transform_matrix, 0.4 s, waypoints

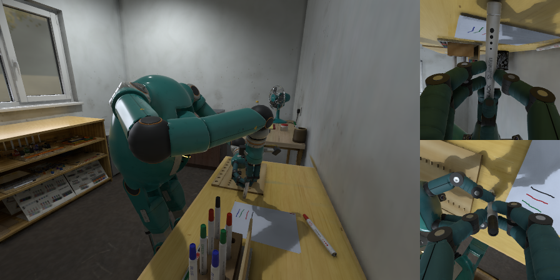R 441 -149 120, -11 34 -93, 32 -88 -35, 6, tips 0 -12 146, 12 11 147, -12 12 147. L 433 -128 79, 32 -88 -35, 94 34 0, 7, tips 0 13 145, 12 -12 146, -12 -12 146. Base. Camera 501 -767 428, -30 91 -28, 95 32 1
right matrix: 0.941 0.321 -0.108 0.441 0.339 -0.878 0.338 -0.149 0.014 -0.355 -0.935 0.120; gripper: 0.006; thumb: 0.000 -0.012 0.146; index: 0.012 0.011 0.147; middle: -0.012 0.012 0.147
left matrix: -0.122 0.939 0.320 0.433 0.324 0.343 -0.882 -0.128 -0.938 -0.003 -0.346 0.079; gripper: 0.007; thumb: 0.000 0.013 0.145; index: 0.012 -0.012 0.146; middle: -0.012 -0.012 0.146
base: 0.000 0.000 0.000

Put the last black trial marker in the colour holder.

right matrix: 0.941 0.320 -0.109 0.441 0.338 -0.879 0.336 -0.149 0.012 -0.353 -0.935 0.120; gripper: 0.000; thumb: 0.000 -0.007 0.144; index: 0.012 0.008 0.146; middle: -0.012 0.008 0.145
left matrix: -0.124 0.939 0.320 0.432 0.328 0.343 -0.880 -0.125 -0.937 -0.004 -0.350 0.078; thumb: 0.000 0.014 0.145; index: 0.012 -0.013 0.146; middle: -0.012 -0.013 0.146
